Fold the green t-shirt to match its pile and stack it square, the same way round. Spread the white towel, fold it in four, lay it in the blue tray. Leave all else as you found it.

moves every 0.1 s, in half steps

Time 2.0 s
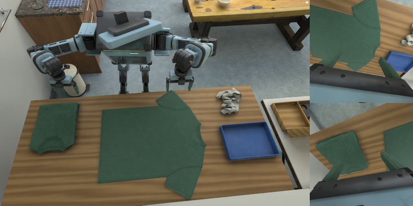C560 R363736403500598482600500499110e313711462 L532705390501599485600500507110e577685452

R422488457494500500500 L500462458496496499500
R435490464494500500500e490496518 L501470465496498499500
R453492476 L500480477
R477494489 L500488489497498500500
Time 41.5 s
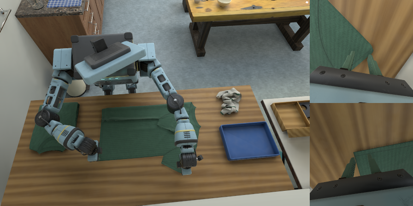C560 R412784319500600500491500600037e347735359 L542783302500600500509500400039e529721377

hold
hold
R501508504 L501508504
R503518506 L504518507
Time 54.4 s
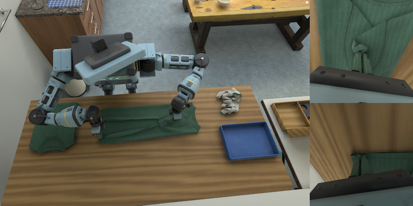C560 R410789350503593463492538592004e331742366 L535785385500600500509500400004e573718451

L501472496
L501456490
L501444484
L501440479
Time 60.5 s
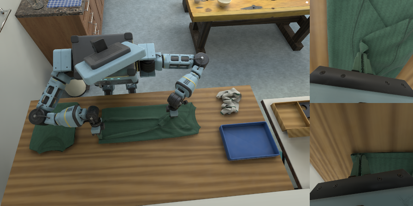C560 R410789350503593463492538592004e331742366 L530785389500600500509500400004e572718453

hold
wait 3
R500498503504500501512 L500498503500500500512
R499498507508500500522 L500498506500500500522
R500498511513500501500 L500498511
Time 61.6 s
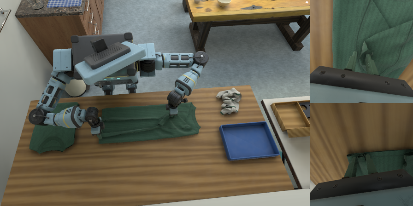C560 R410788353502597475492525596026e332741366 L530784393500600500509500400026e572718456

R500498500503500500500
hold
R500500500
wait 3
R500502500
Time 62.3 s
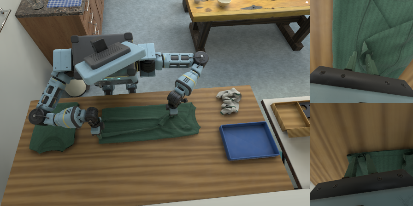C560 R410788353502597476492524597026e332741366 L530784393500600500509500400026e572718456

hold
hold
hold
R500500503 L500490500500500500497
R500500508503500500497 L501480496500500500493
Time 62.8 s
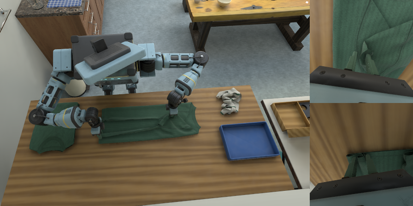C560 R410788353502597476492524597026e332741366 L530784393500600500509500400026e572718456

R499500516508500500509 L501476484
R497500520513500501508 L501476473
R499500518511500503500 L501486462
R499500516507498501500 L502496455500500500496
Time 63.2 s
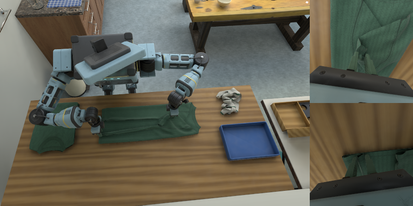C560 R409788357501599483491517598024e332742366 L530779387500600500509500400019e573717451

R499500516507500501500 L504500450
R497500517508500500496 L504502453e499490455
R499500521508500500500 L500514469
R497500528511500500497 L498526487500500500500
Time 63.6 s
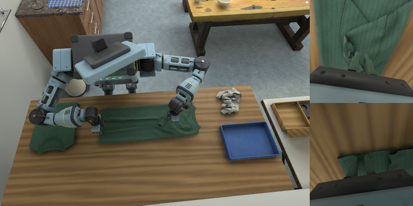C560 R409788361501599489491511599020e332742366 L530780378500600500509500400015e572716442

R498500531513500501500 L497530509504500499500
R498500531511500503500 L493522524506500500500
R497500528510500501500 L491512538509500503500
R497500520506500500497 L492504545510500501500
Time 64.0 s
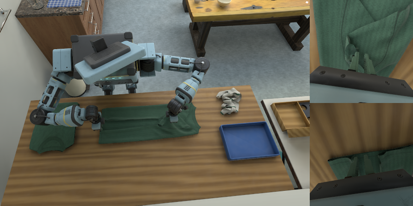C560 R408788368500600498491502600017e332743367 L529785382499600505509505400015e572717443

R497500517504500501500 L492500551511500500500
R499498516 L489498551511500500500
R499494513 L491498550510500501500
R499490513 L491500550510500501497
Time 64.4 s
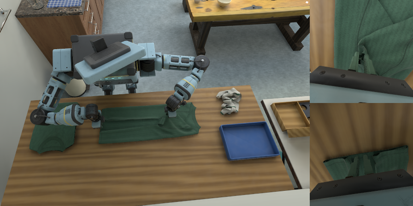C560 R408788371500600500491500600014e332744367 L527785392499599512509512401015e572717448

R499482513e498476490 L488498550513500501500
R499474510e496460484 L486494545516500501500
R497466509e498464487 L488480533513500501500
R499460507e498468490 L490464518
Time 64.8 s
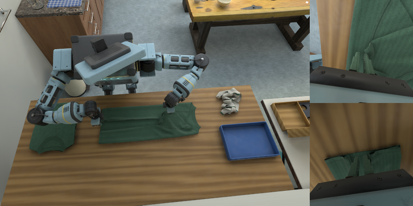C560 R408783373500600499491501600014e332737365 L525784402498598521509521403012e573718451

R499458504e498460490 L493454510503500500500
R497462503e497456492 L494456506503500500500
R499472501e497468494 L496466501503500500500
R500482500 L497480500
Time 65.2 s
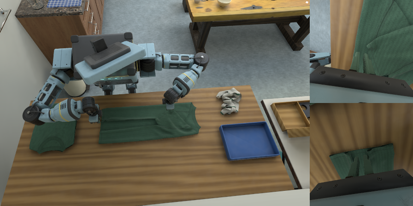C560 R407774374500600499491501600014e332729363 L523774404498597523509523403012e573717451

L500490500
L500496500501500501500
hold
hold
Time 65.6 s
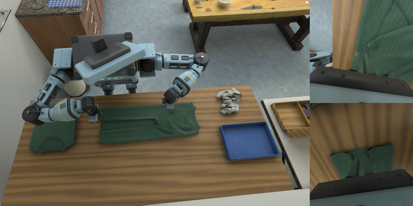C560 R407773374500600500491500600014e332728363 L523773404498597524508524403012e573717451

B495501500
B483504500
R500498503 B469507499
B460510499
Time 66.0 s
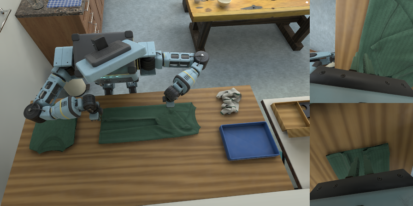C560 R408773380500600500491500600014e333728370 L524773410498597525508525403012e573717458

B460510500
B470507500
B486503500
hold
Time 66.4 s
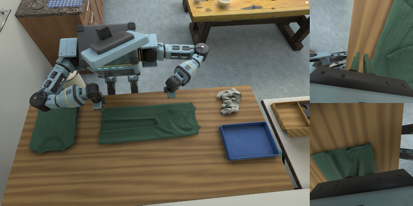C560 R410773395500600499491501600014e335728383 L526772426498597524508524403012e575717472

hold
hold
hold
hold
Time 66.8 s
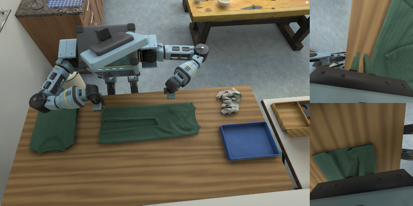C560 R410773394500600500491500600014e335728383 L526773424498597524508524403012e575717471

hold
hold
R501500501500506500500 L491496483499496499503
R500500503500512500504 L480494463497490497506
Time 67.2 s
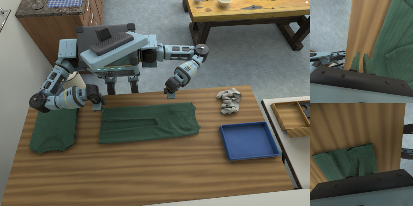C560 R410773394500600500493500600014e335728383 L525772423498597524510524403014e575716469

R500500503500520500500 L465490438496482496500
R500502506500526500504 L455488420493476496503
R500502506500530500500 L451486413493474496500
R500502506500530500503 L448488416493474496503
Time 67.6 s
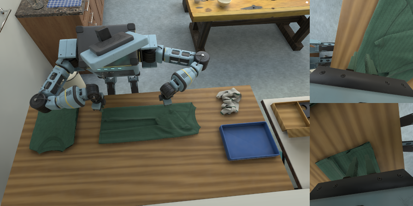C560 R410773395500600500512500599021e335729383 L516770406497598519526519405021e573715450

R501502507501530499500 L444490417491474494500e468484407
R501504507501532499503 L441490417491474494504e462480410
R500504506500532500500 L438492420491472494500
R501504507500532500503 L437496424491472494500
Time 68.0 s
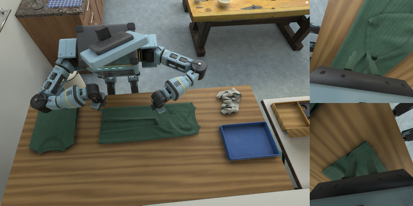C560 R410774397500600500535500593027e335730383 L503767388498599513546512412028e564711429

R501502507500532500500 L434496430491470494500
R500504506500532500500 L436498437493470496505
R501504504500532500500 L434502441494468497500e443490436
R503504506500532500505 L431504444496468499500
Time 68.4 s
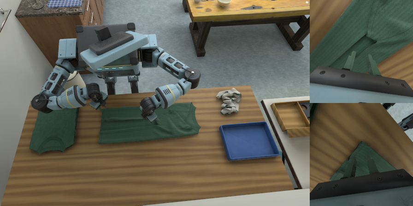C560 R411775398500600500558500582030e336731383 L488767374499600508566507425033e552710413

R503504506500532500500 L429502447496468499500
R501506504500530500500 L429504450496468499504
R501506504500530500500 L426506450496466499500
R503506506500530500504 L424506451496466499500e426496453
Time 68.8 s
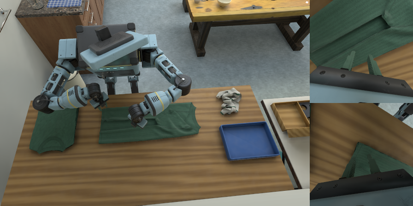C560 R411776399500600500576500565035e337733383 L472768362499600505583504444037e537710401

R503506506501530499500 L423508456496468499500
R503508506501532499500 L423508458496468499504
R503508506500532500500 L422510463496466499500
R503508506500530500504 L419510466496466499500
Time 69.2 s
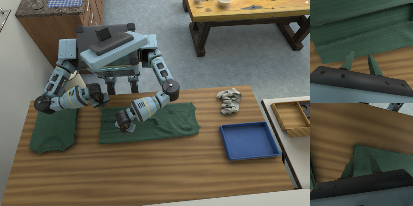C560 R412777400500600500589500545039e338735383 L455770353499600503594502467041e520711392

R503510503500530500500 L419512471496468499500e418500475
R501510501500530500500e503504500 L416514474496468499500
R501512504500526500500 L415518478497470497500
R503514503500524500500 L412528481499474499503
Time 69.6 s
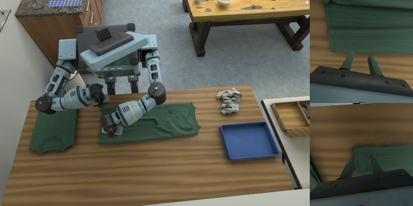C560 R412780401500600500597500524043e338737383 L436773347500600501600500491041e500712388

R501518501500520500500 L411540485499476501500
R501518501500518500500 L415542490499478501500
R501512501500514500500 L436534494497486500500
R501508501499508499500 L460522498497492500500
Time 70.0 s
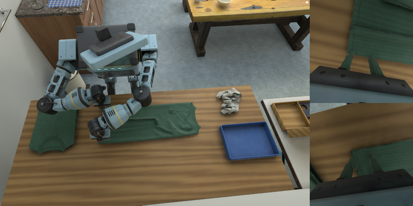C560 R413783401500600500599500511043e339739384 L418781344500600500600500507044e481718388

L484510499500496500500
hold
hold
hold
hold
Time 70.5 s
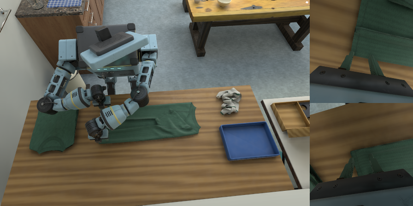C560 R413784402500600500600500509043e339740384 L416783344500600500600500509044e479719388

hold
R500500497
hold
hold
hold
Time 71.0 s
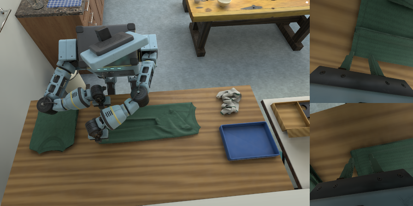C560 R413784401500600500600500510043e338740384 L416783344500600500600500509044e479719388

R501508499 L499510501
R501518499 L497520503
R503524497 L496524504e496506501
R501524496 L496524504
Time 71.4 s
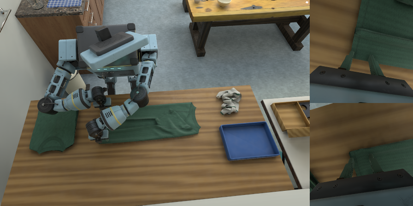C560 R413788401500600500600500510043e338742385 L415787345500600500600500509044e478721388

R501524499 L499520501
R500522500 L501520501
R501516499 L500516500
R500512500 L500512500
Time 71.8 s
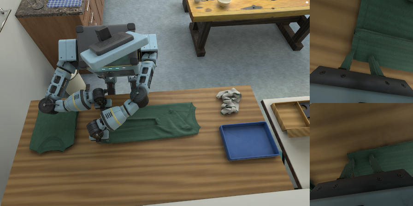C560 R413792401500600500600500510044e338744386 L415790345500600500600500509044e478723389

R500508500 L501512501
hold
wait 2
R503508500 L503510500
R506508500501502501494 L507510501501500499494
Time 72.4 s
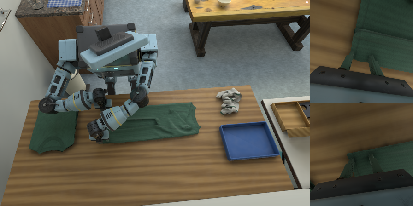C560 R413792401500600499600500510044e338744386 L415790345500600500600500509044e478723388

R507506499 L510510501
R508508500501500499490 L510510501500500500494
R507508501 L508510500
R507506501501500499493 L508510500501500499494
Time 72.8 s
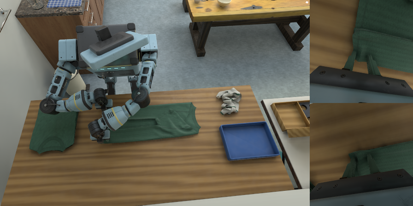C560 R414792401500600500600500509033e340744385 L416790345499600499600501509033e480723388

R508508500 L510510501
R507508499500500500494 L510510501501498499494
R506506500 L510510501
R506508500500500500494 L510510501501500499494
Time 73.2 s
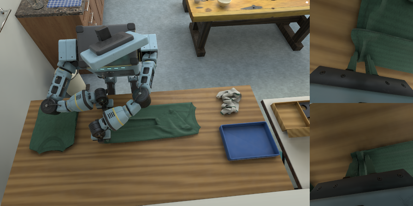C560 R416792401500600500600500509022e341745385 L418790345499600500600501509022e481723388

R508508500 L510510501
R508508500501500499493 L508510500501500499493
R508508500 L508510500
R507508501500500500494 L508510500501500499493
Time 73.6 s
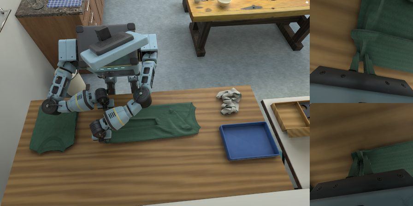C560 R417792401500600500600500509012e343745384 L419790345499600500600501509013e482723388

R504508501500500500494 L508510500501500499493
R503508500501500499495 L504512501501500499495
R501508499501500499495 L501512501501500499495
L501510501
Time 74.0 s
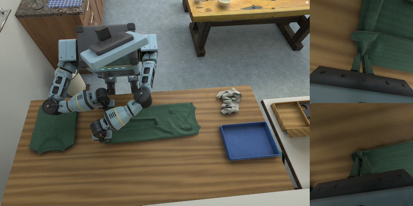C560 R418792401500600500600500509008e343745384 L420790345500600500600500509008e483722388

hold
hold
R501492501 L503496500
R501474501 L503478500
R504448501e508458483 L507450499
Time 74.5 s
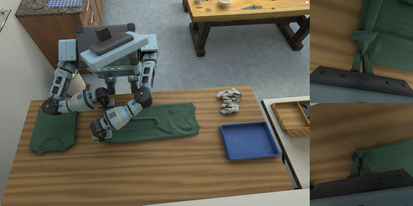C560 R418789401500600500600500509008e344744384 L420788345500600500600500509008e483721388

R509428503e515428473 L511428500e516454498
R514422505e522420474 L517422503e523450497
R520424505e527418478 L521424501
R525426503e532428484 L527426501
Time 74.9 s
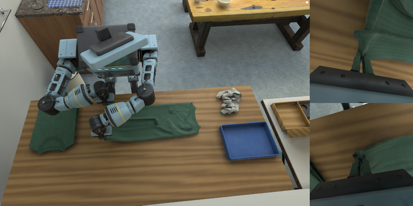C560 R421772402500600500600500509008e348727378 L424771345500600500600500509008e488711387

R531428502e539442488 L531428502
R535430504e542434491 L535428504
R540432505e542428494 L540432502
R545434505e545440497 L545434502
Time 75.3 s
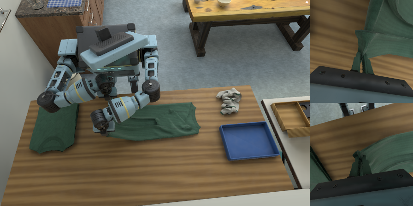C560 R429757402500600500600500509008e357712376 L431755346500600500600500509008e496703388

R545440505 L547440504
R535456504 L535456504
R523474503 L523476503
R510488501 L511490500
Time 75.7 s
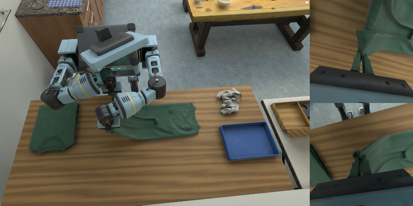C560 R437746403500600500600500509008e366705376 L440745347500600500600500509008e503698390

R503498500
hold
hold
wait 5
B500502500
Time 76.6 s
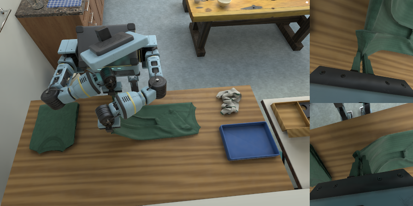C560 R437746403500600500600500509008e366705376 L440745347500600500600500509008e503698390

B500506500
B500509500
B500512500
B500515500
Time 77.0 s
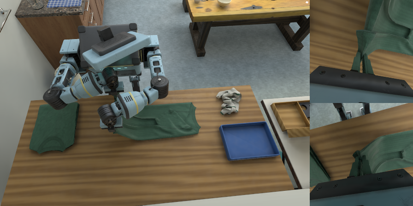C560 R441746403500600500600500509008e370705377 L443745347500600500600500509008e507698390

B500518500
B500521500
B500524500
B500526500
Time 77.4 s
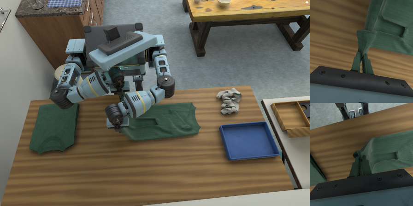C560 R450746404500600500600500509008e379705378 L453745348500600500600500509008e516698391

B500529501
B500531501
B500532500
B500534500
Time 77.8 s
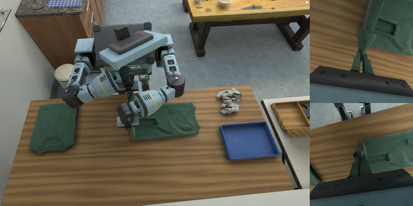C560 R463746405500600500600500509008e392705379 L466745349500600500600500509008e529698392

B500536500
B500536500
B500537500
B500538500
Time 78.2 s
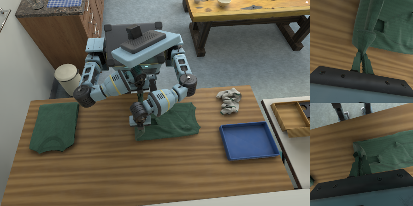C560 R477746407500600500600500509008e409705380 L480745351500600500600500509008e546698394

L500500500 B500538501
B500538501
B500538500
B500538500
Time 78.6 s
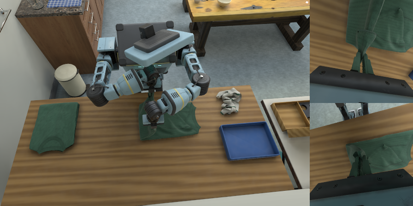C560 R495746408500600500600500509008e426705382 L498745352500600500600500509008e563698396

B500537500
B500535500
B500534500
B500532500
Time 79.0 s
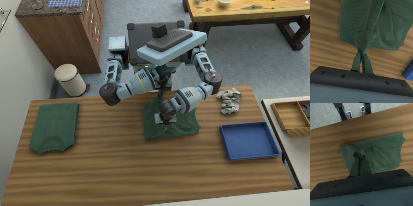C560 R513746410500600500600500509008e442705383 L516745354500600500600500509008e579698397

B500531500
B500529501
B500527501
B500524500
